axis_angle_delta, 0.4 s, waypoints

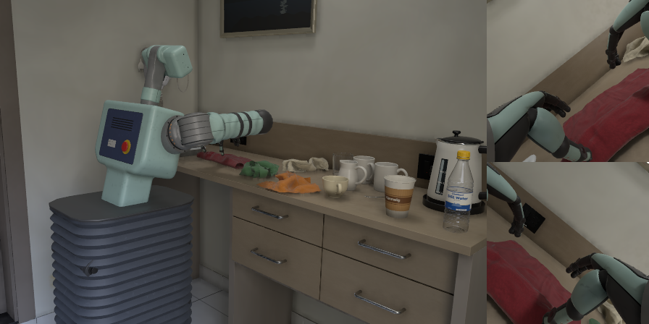R 554 90 915, 43 15 -89, 90 -6 42, 71, tips 13 -2 104, 17 81 106, 3 81 105. L 564 229 907, 40 -21 -89, -91 7 -42, 64, tips 13 -1 105, 18 -77 106, 4 -77 106. Base. Camera -797 -1386 1259, 68 70 -20, 72 -70 2

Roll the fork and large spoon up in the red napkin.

right position: -1.1 0.0 -0.3; rotation: -0.12 -0.99 -0.12 11.2; gripper: 7.0; thumb: 0.0 0.0 0.0; index: 0.0 0.0 0.0; middle: 0.0 0.0 0.0
left position: -1.2 0.2 -0.5; rotation: -0.04 -1.00 -0.09 10.8; gripper: 6.3; thumb: 0.0 0.0 0.0; index: 0.0 0.0 0.0; middle: 0.0 0.0 0.0
base: 0.0 0.0 0.0
